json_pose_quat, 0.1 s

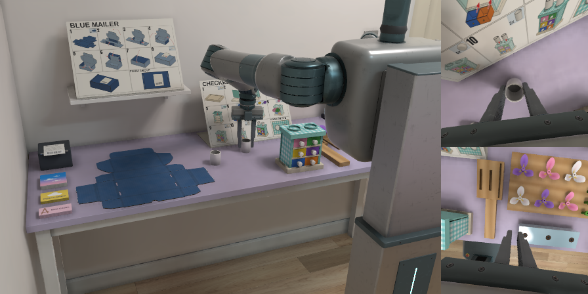R 570 -323 216, 0 1 -100, 0 -100 -1, 14. L 719 117 34, 0 0 -100, -26 -96 0, 42. Base. Camera -884 783 762, 87 -30 -39, -32 -95 1
{"right": {"position": [0.570, -0.323, 0.216], "rotation": [0.003, -1.000, 0.001, 0.001], "gripper": 0.014}, "left": {"position": [0.719, 0.117, 0.034], "rotation": [0.000, -0.991, 0.132, 0.001], "gripper": 0.042}, "base": [0.000, 0.000, 0.000]}

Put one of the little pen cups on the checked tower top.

{"left": {"position": [0.718, 0.118, 0.035], "rotation": [0.000, -0.991, 0.133, 0.001], "gripper": 0.036}}
